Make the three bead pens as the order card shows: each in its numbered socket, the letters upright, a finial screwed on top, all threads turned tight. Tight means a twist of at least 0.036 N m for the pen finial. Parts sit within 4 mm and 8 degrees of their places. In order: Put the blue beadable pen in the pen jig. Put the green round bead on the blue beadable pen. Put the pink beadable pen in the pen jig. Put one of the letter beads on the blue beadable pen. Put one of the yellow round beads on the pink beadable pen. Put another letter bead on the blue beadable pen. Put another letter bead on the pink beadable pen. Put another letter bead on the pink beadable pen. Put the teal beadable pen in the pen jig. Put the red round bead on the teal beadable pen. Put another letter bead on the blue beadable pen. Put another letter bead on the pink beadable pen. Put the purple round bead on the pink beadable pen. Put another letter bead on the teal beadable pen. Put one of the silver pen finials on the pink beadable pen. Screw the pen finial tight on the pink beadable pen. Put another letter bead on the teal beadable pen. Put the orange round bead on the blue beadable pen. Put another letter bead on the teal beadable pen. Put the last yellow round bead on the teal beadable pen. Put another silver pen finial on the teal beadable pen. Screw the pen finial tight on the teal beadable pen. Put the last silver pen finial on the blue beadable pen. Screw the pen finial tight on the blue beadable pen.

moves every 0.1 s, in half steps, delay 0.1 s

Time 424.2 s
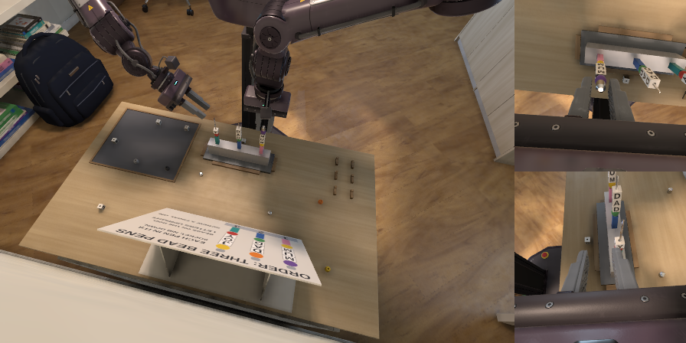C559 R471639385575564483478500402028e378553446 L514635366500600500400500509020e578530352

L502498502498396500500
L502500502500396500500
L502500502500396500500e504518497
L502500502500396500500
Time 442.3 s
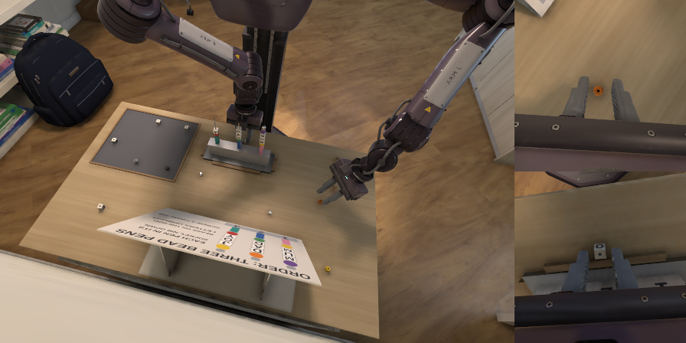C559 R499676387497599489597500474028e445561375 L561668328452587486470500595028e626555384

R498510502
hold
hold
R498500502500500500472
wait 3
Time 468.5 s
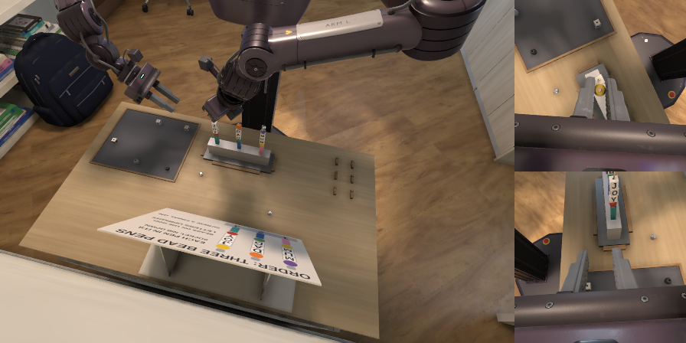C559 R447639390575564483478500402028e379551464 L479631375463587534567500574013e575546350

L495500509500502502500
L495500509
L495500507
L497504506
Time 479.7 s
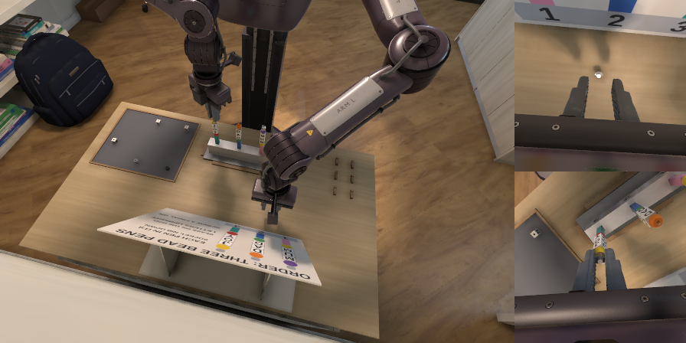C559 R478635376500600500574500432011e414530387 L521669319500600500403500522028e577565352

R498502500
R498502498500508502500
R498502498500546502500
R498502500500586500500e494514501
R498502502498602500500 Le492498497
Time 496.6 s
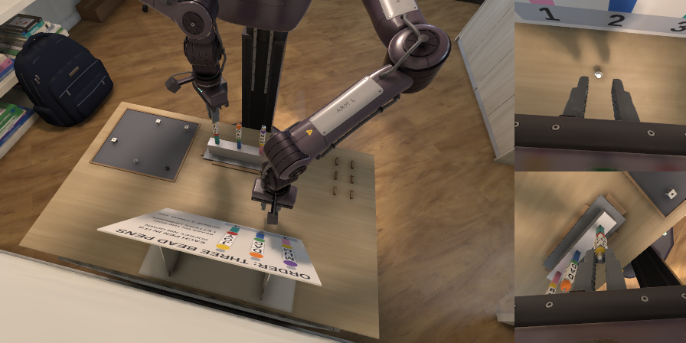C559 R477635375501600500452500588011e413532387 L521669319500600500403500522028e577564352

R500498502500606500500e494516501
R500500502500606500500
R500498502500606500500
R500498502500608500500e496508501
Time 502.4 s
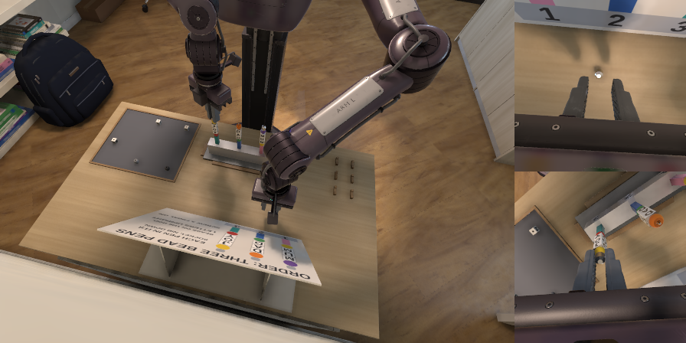C559 R477635375499600500575500434011e428511389 L521669319500600500403500522028e577564352

R500500502500568500500
R500500502500596500500
R498498502500604500500
R498498502500606500500e481522496
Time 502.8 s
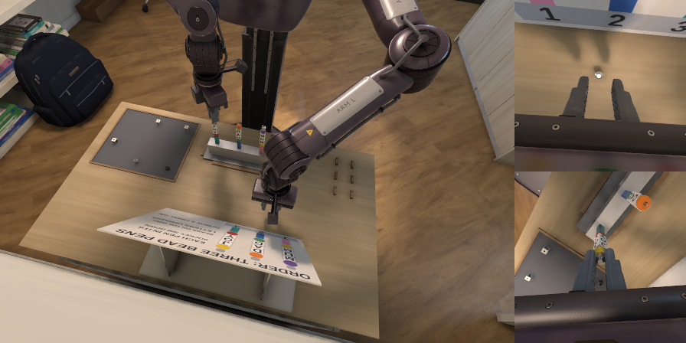C559 R478635375499600500540500408011e425514388 L521669319500600500403500522028e577564352

R500500502498608500500
R500500502498606500500
R500498502500606500500
R500498502500606500500e486524498
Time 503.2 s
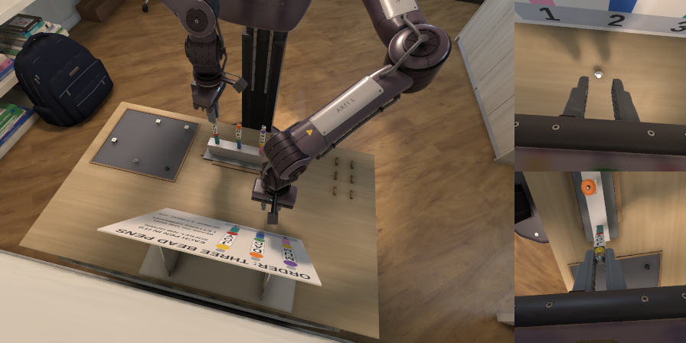C559 R478635375500600500461500408011e421520387 L521669319500600500403500522028e577564352

R500500502500606500500
R500500502500606500500
R498500502500606500500e488522500
R498498502500606500500
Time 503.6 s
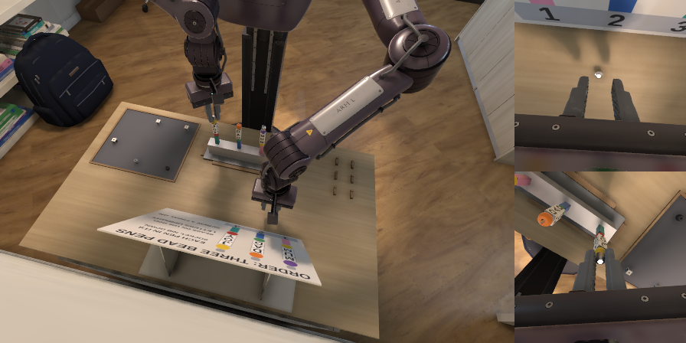C559 R478635375500600501406500465011e417526387 L521669319500600500403500522028e577564352

R500498502500606502500
R500498502500606502500
R500500502498606500500e488518502
R500500502498606500500
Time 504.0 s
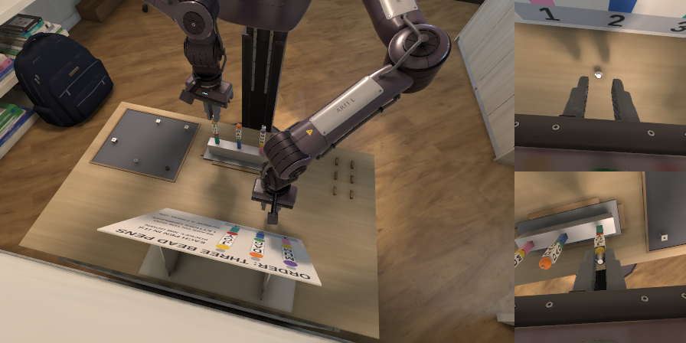C559 R478635375500600501410500544011e414531387 L521669319500600500403500522028e577564352

R500500502500608500500
R500500502500608500500
R500498502500606500500e492516501
R500498502500606500500
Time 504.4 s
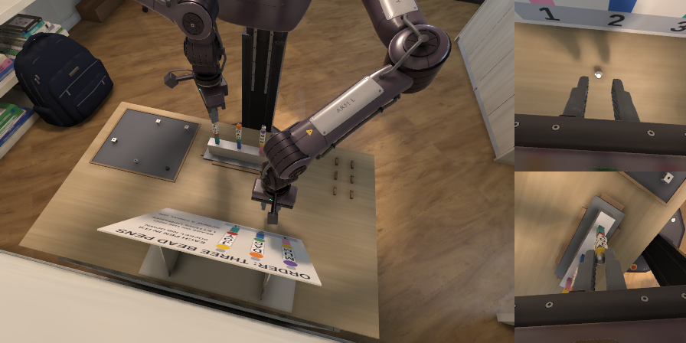C559 R478635375500600500471500596011e412535387 L521669319500600500403500522028e577564352

R500498502500606500500
R500500502500606500500e500508498
R498500502500606500500e502490500
R500500502500606500500
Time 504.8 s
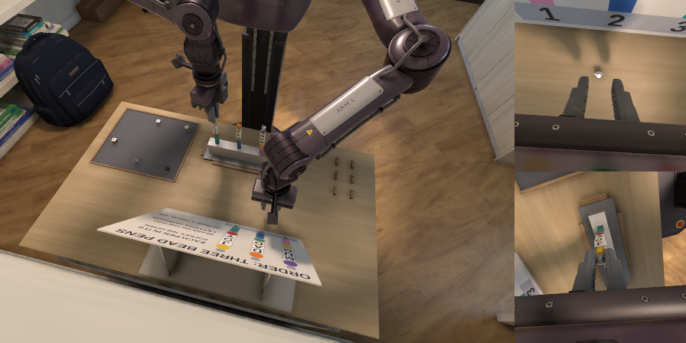C559 R478635375500600500549500587011e411538387 L521669319500600500403500522028e577564352

R500500502500608500500e494514501
R500498500500584500500
R498500502500538500500
hold
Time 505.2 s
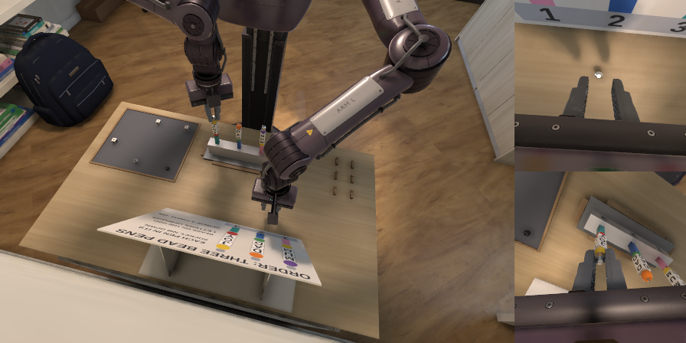C559 R478635375500600500595500531011e411539387 L521669319500600500403500522028e577564352

hold
hold
R500498502500494500500 L500504502
R500498502500488500517 L500512502
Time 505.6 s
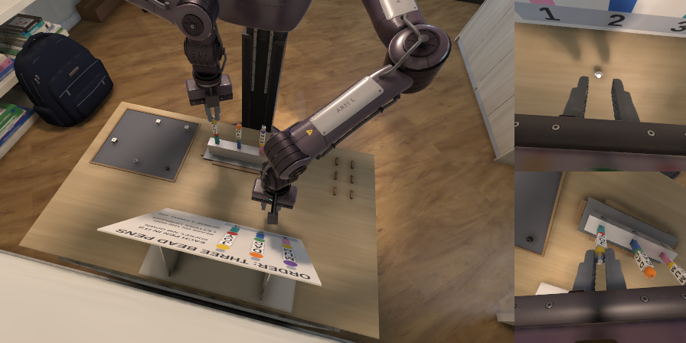C559 R477635375500600500596500528011e410540388 L521669319500600500403500522028e577564352

R500498502500490500500 L503522504
L503530504
L502532502
R500500502 L502528502500498500500
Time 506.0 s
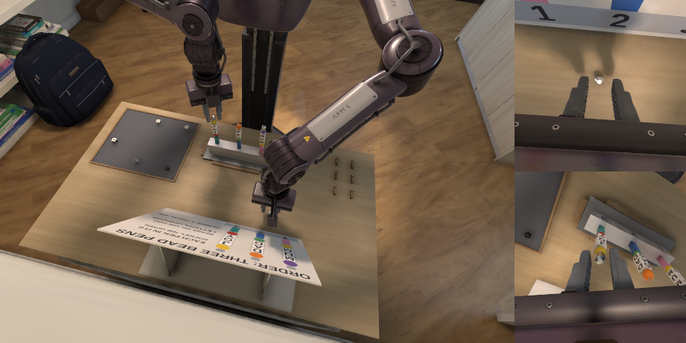C559 R477635375500600500594500533028e410539388 L521675319500600500403500522028e576567352

L500518502
L501510504
hold
hold
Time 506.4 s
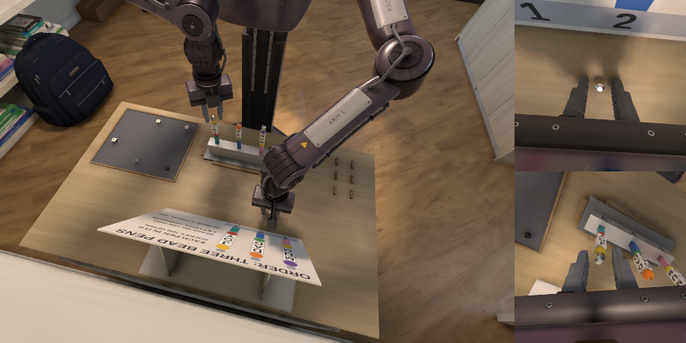C559 R477635375500600500594500533028e410539388 L522679319501600500402500522028e574569353

L500498500500500502472
hold
hold
hold
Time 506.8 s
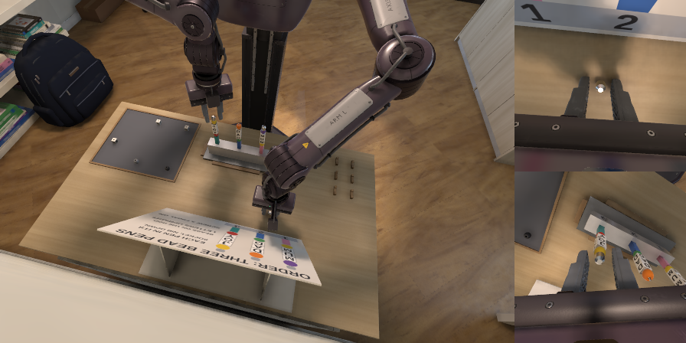C559 R478635375500600500594500533028e410539388 L522679319500600500402500522019e575570353

hold
hold
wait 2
R498488502 L498488502
R496476503500502500500 L499476504
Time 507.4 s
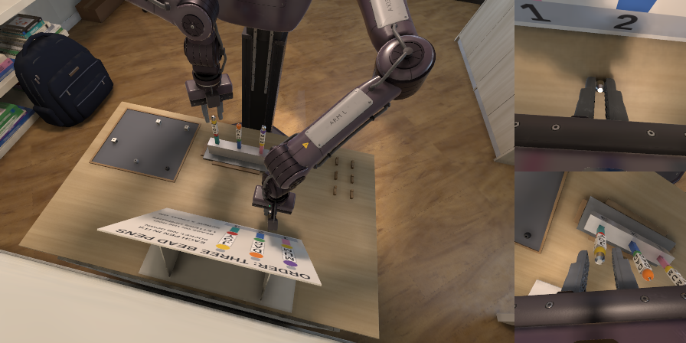C559 R477635375500600500594500533028e410539388 L522679319500600500402500522011e575570353

R488460504502512502500e495456511 L497454508500492500500
R474448505506522501500e491430523 L496434517500480498500
R453448508512534500500e473442540 L491414523500468498500
R431458509516544500500e447470555 L486406532500458500500
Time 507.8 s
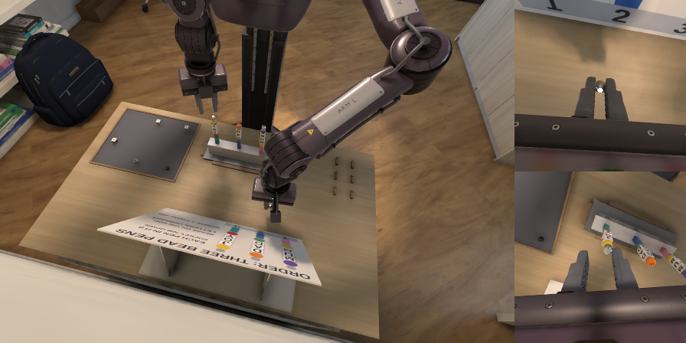C559 R473626375500600503598500521028e409530391 L521667321500600500401500511011e578565352

R411474510516550498500e434498565 L480398535500448500500e513454492
R399490511518552498500e433510571 L479398537502444500500e503434490
R392498510518554498500e445500574 L477400541502444500500e493424493
R394502510518554498500e455502571 L478406545502442498500e487420496
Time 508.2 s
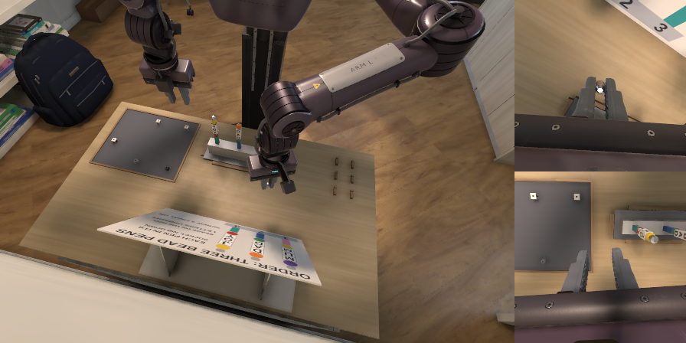C559 R453621377505599516598498482028e395528405 L516645328499600499404499472011e582554352

R406514508518552496500e461520560 L473420556502442498500e479424495
R416530507515552494500e466532549 L468440567502442500500e472432500
R428552507515554492500e471546540 L460466578500444500500e462442499
R442572506513554490500 L453484589500442500500e447452499
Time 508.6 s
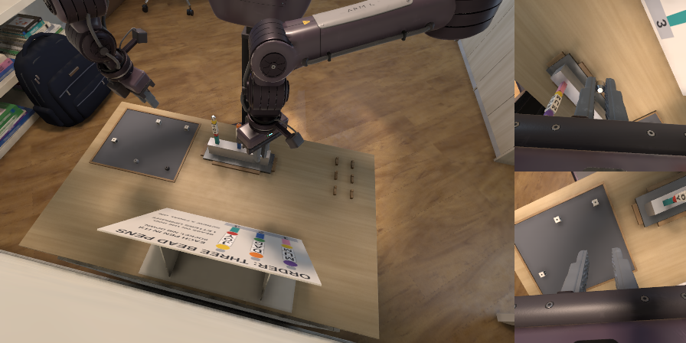C559 R433626378518596523583498444028e385531420 L510629341500600499425499434011e579538351

R452586502513554488500 L452494597502442500500e441470498
R458590500510554487500e486562520 L452498597502444500500e439492496
R460588501508550487500e489570522 L457506586500450500500e435494498
R464580501509546489500e494560517 L465510573500458500500e441496500
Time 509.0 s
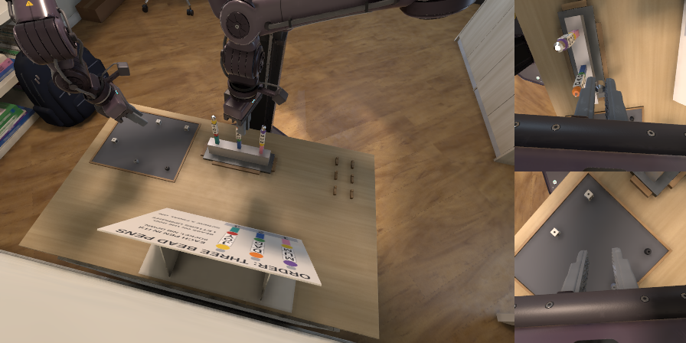C559 R422645379537590522553498415028e381544427 L498629362501600500459500409011e567531351

R472562500507538491500e499546510 L477514552500470502500
R484544500503526496500e501536510 L488516530500482502500
R494522499502514498500e503522504 L498510514502492502500
R498506500e502512498
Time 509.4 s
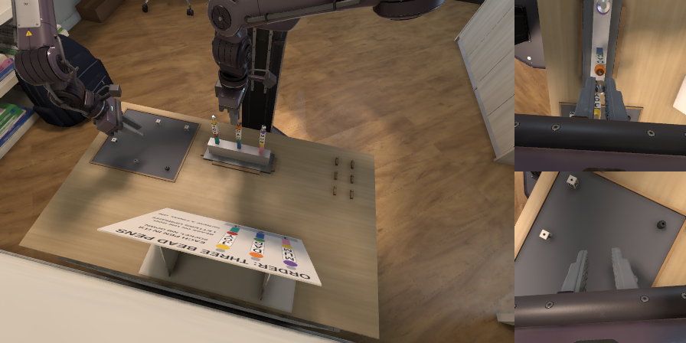C559 R416658379547587515530500405028e380554430 L493632371500600500477500403011e557532351

L502500502
hold
hold
R502498502
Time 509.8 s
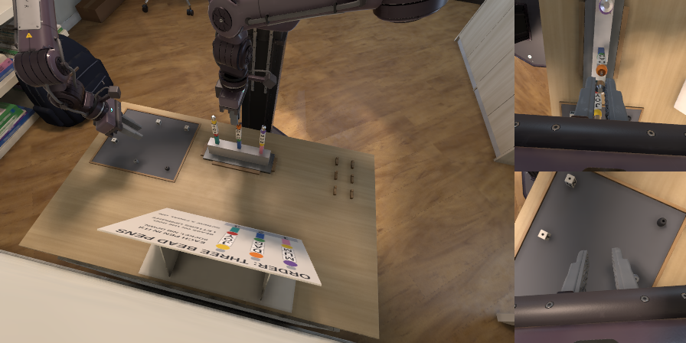C559 R415659379548587515530500404028e380556431 L493632371500600500478500403011e557533351

hold
hold
R504498501 L504500499
hold
R504498501 L504500501
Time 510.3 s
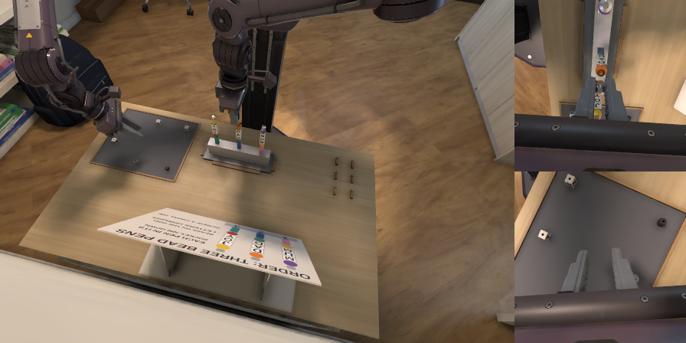C559 R416659379548587515530500404028e380556431 L493632371500600500478500403011e558533351

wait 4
L504500501
L508500501
L512500500500498500500
L512502498
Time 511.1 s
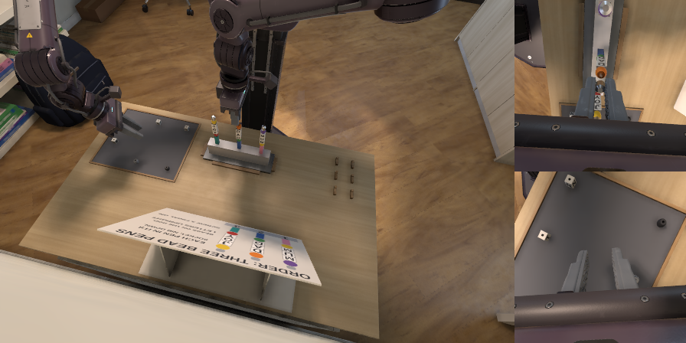C559 R416659379548587515530500405028e380556431 L494633371500600500478500403011e558533350

L510504499
L508506501
L504508501
L502508502498500500500
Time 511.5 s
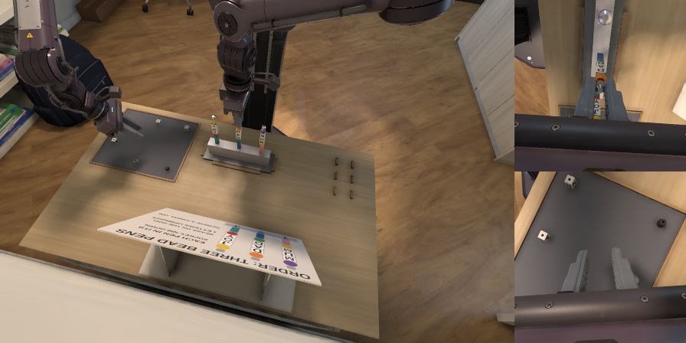C559 R416659379548587515530500405028e380556431 L496634371500600500479500402011e560533350

L502506502
L502504502
hold
hold
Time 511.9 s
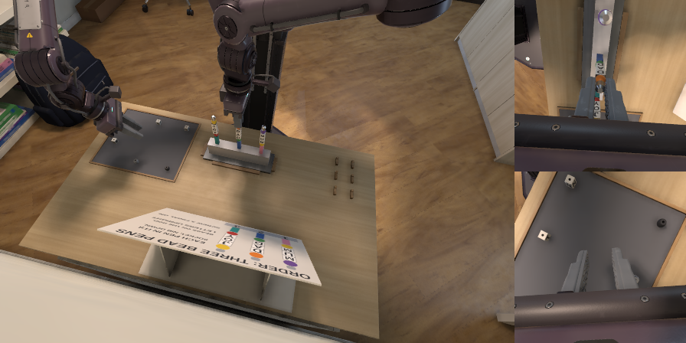C559 R416659379548587515530500405028e380556431 L496635371500600500479500402011e559534350

L504502501500542500500
L504502501500586498500e490480503
L504502501500600498500
L502502502500600500500e487474508
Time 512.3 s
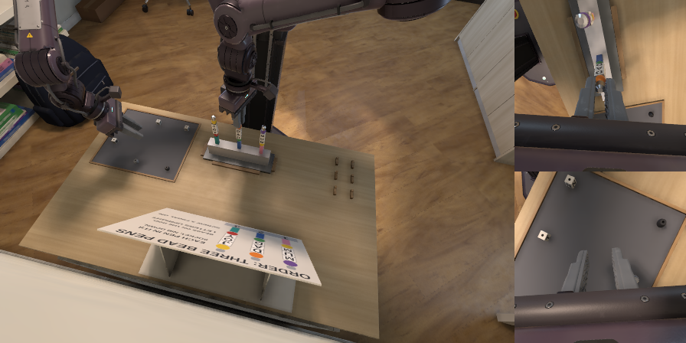C559 R416659378548587515530500405028e380556431 L496635371500600499441500419011e558532351

L502502502500600500500
L504502501500602500500
L504502501500602500500
L502502502500600498500e485474508
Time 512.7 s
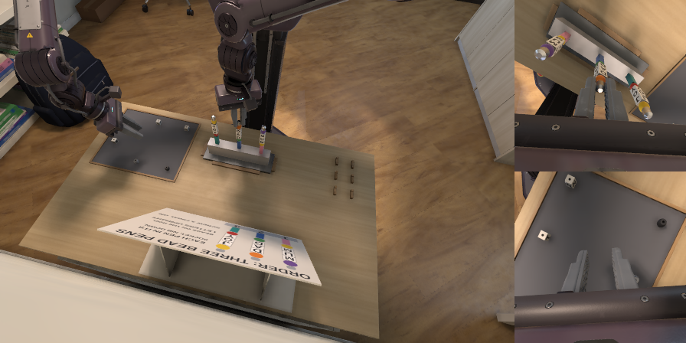C559 R416659379548587515530500404028e380556431 L496635371500600499402500482011e556527352

L502502502500600498500
L504502499500602500500e483472512
L504502499500602500500
L504502501500602500500
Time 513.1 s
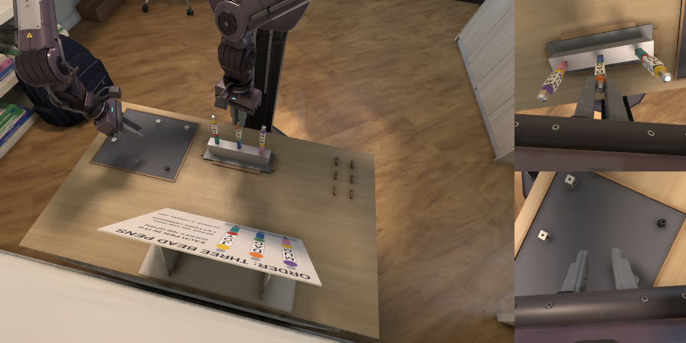C559 R416659379548587515530500405028e380556431 L496635370500600499417500555011e553521355

L504502501500600500500
L504502501500600500500e480474517
L502502502500600498500
L502502502500602498500
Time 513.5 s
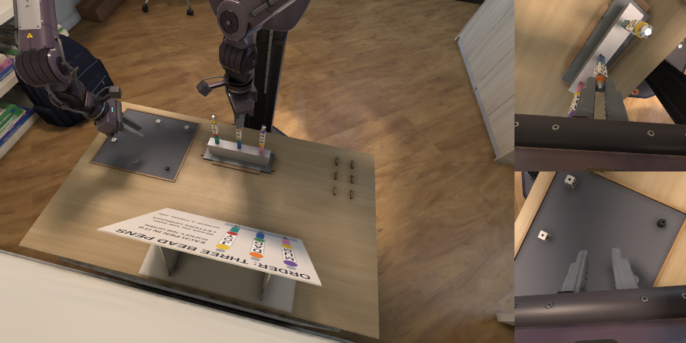C559 R416659379548587515530500405028e380556431 L496635371499600499478501597011e550515358

L504502501500602500500
L504502501500600500500
L504502499500600500500e475476523
L502502502500600500500
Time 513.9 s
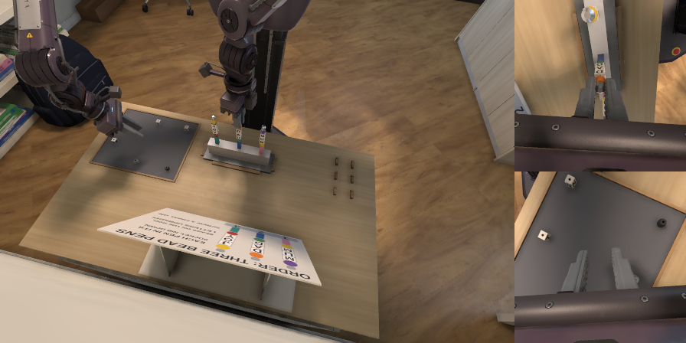C559 R416659379548587515530500405028e380556431 L496635371499600499552501586011e546510361

L502502502500600500500
L504502501500602500500
L504502501500602500500e489496508
L504502501500594498500
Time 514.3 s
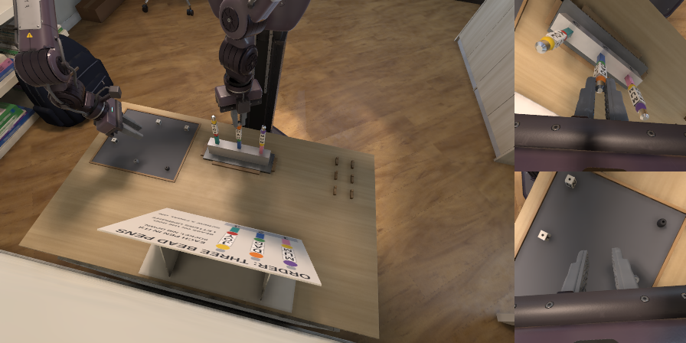C559 R416659379548587515530500404028e380556431 L496635371499600500597501526011e542504366

L502500502500558498500
L502500502500520500500
hold
hold
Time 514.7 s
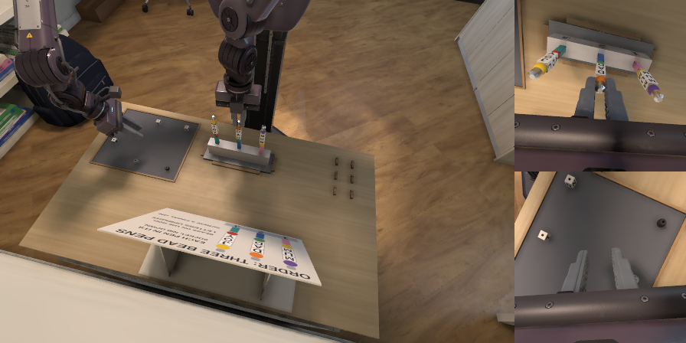C559 R416659379548587515530500405028e380556431 L496635371500600500600500491011e540503368

L502502502500500500510
L502502502500500500509
hold
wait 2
L502500502
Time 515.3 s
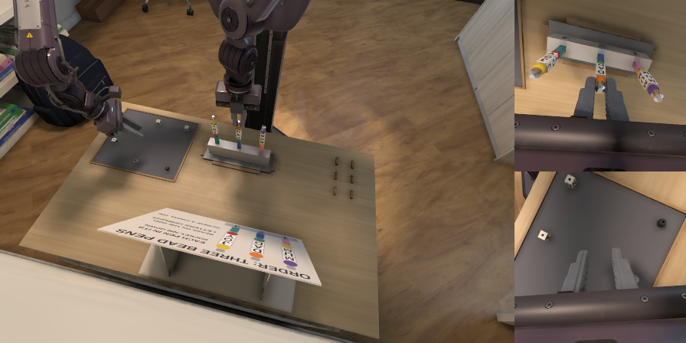C559 R416659379548587515530500404028e380556431 L496635371500600500600500491019e540503368

L502498502500494500500
L502498502500456500500
L502498502498416500500
L502498500498400500500
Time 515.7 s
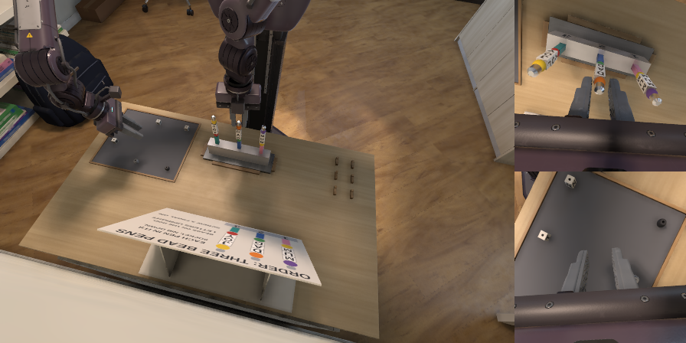C559 R416659379548587515530500405028e380556431 L496635371500600500600500505020e541504367

L502500502500398502500
L502500502500398502500
L502500502500398500500
L502498502500396500500
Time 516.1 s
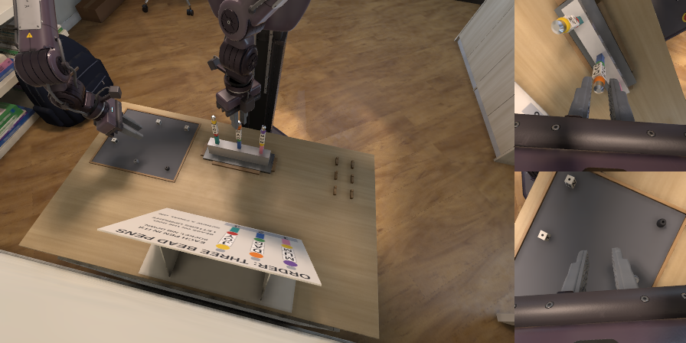C559 R416659378548587515530500405028e380556431 L496635371499600500568501573020e547510361

L502498502498396500500e512524484
L502500502498398500500
L500500502500398500500
L502500500500396502500
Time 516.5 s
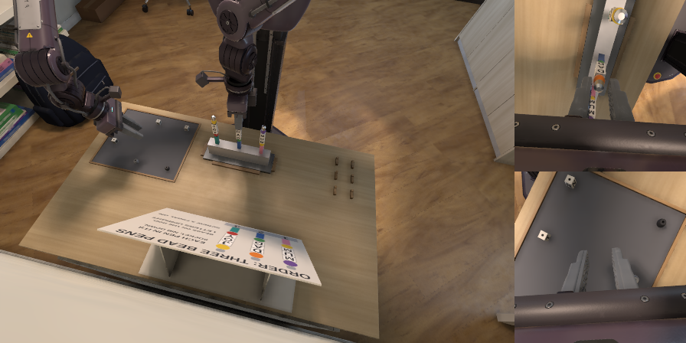C559 R416659379548587515530500405028e380556431 L496635371500600499496501600020e550516357

L502498500498396502500e513524488
L503498504500398500500
L503500504500398500500
L502500502500398500500
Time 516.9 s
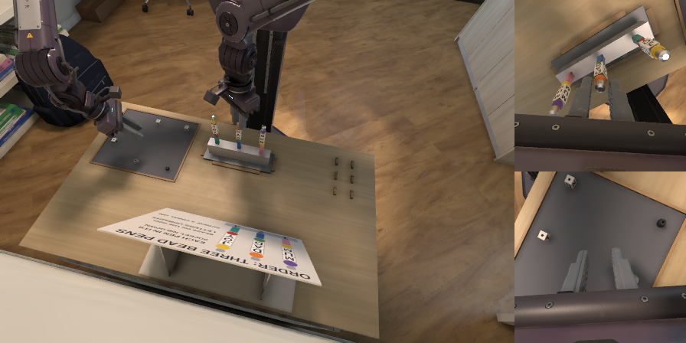C559 R416659378548587515530500405028e380556431 L496635371500600499426500567020e554522354

L502500502500398500500e507524491
L502500502500398500500
R502498502 L502498502498398500500
L502498502498398500500
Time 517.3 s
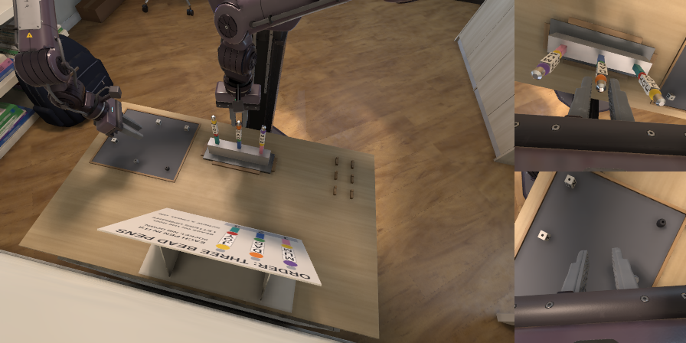C559 R416659378548587515530500405028e380556431 L496635371500600500400500495020e556528352

L502500502500396500500e509524493
L502500502500396502500
L502498502500398500500
L502498502500398500500e505522495
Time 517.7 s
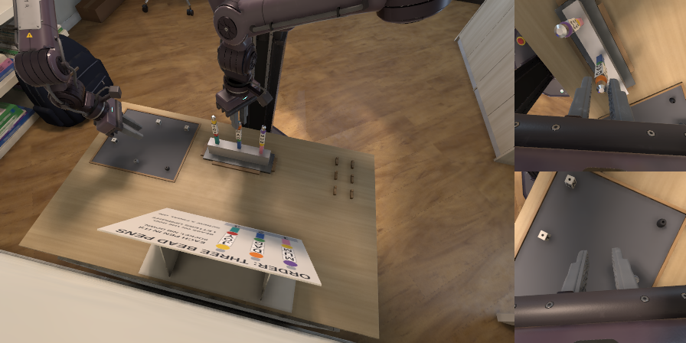C559 R416659379548587515530500405028e380556431 L496635371500600500433500425020e559534350

L502500502500398500500e504512497
L500500502500398500500e498498500
L500500502500396500500e498500500
L502498502498396500500
